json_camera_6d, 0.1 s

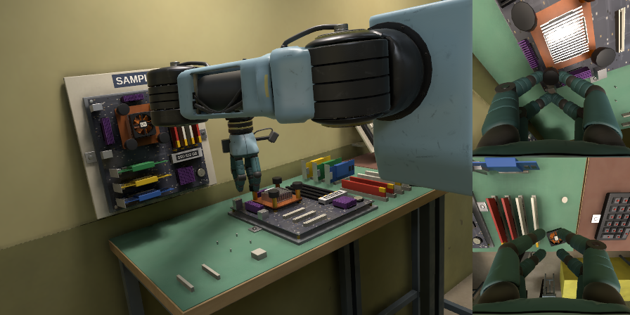R 428 -54 1040, 11 97 22, 81 -22 54, 16, tips 19 -16 131, 19 16 131, -19 16 131, -19 -17 131. L 26 70 944, 11 97 21, 22 19 -96, 18, tips 19 16 130, 19 -18 131, -19 -4 126, -19 6 126. Base. Camera 350, -11 -97 -22
{"right": {"position": [0.428, -0.054, 1.040], "rotation": [-0.569, -0.119, 0.814, 0.815, -0.216, 0.538], "gripper": 0.016, "thumb": [0.019, -0.016, 0.131], "index": [0.019, 0.016, 0.131], "middle": [-0.019, 0.016, 0.131], "ring": [-0.019, -0.017, 0.131]}, "left": {"position": [0.026, 0.070, 0.944], "rotation": [0.970, -0.152, 0.188, 0.215, 0.187, -0.959], "gripper": 0.018, "thumb": [0.019, 0.016, 0.130], "index": [0.019, -0.018, 0.131], "middle": [-0.019, -0.004, 0.126], "ring": [-0.019, 0.006, 0.126]}, "base": [0.000, 0.000, 0.000]}

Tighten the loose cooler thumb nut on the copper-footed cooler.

{"right": {"position": [0.428, -0.054, 1.040], "rotation": [-0.569, -0.119, 0.814, 0.815, -0.216, 0.538], "gripper": 0.016, "thumb": [0.018, -0.016, 0.131], "index": [0.019, 0.017, 0.131], "middle": [-0.019, 0.016, 0.131], "ring": [-0.019, -0.016, 0.131]}, "left": {"position": [0.025, 0.067, 0.951], "rotation": [0.979, -0.066, -0.193, -0.173, 0.231, -0.957], "gripper": 0.003, "thumb": [0.018, -0.008, 0.118], "index": [0.019, 0.019, 0.109], "middle": [-0.019, 0.017, 0.112], "ring": [-0.019, -0.015, 0.113]}, "base": [0.000, 0.000, 0.000]}
